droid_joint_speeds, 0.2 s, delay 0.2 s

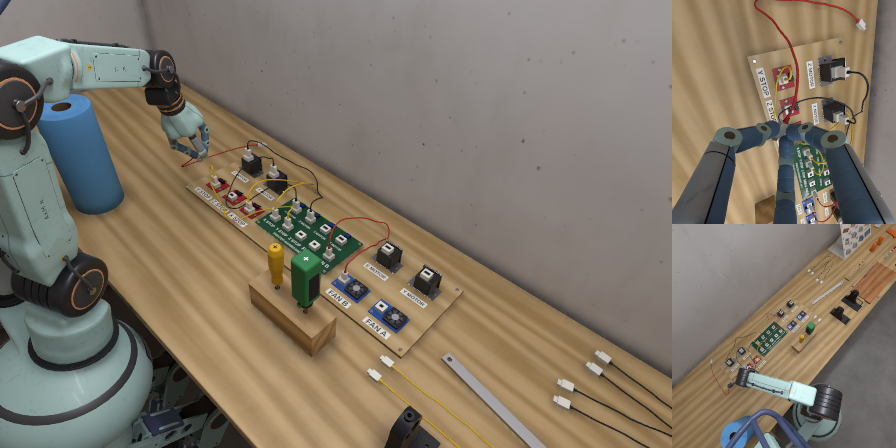R joints -25 -13 117 -13 50 72, 365 129 1030, 30 3 -95, 71 -67 20, 7, tips 0 -14 146, 7 7 145, -7 7 145. Torso joints 153. Base. Camera -101 -732 1679, 55 48 -69, 68 -73 4

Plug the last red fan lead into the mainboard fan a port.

[0.08, -0.08, 0.55, -0.07, -0.19, 0.46, 1.00, 0.000, 0.000, 0.000, 0.000, 0.000, 0.000, 0.000, 0.000, 0.000, 0.000, 0.000, 0.000, 0.00]
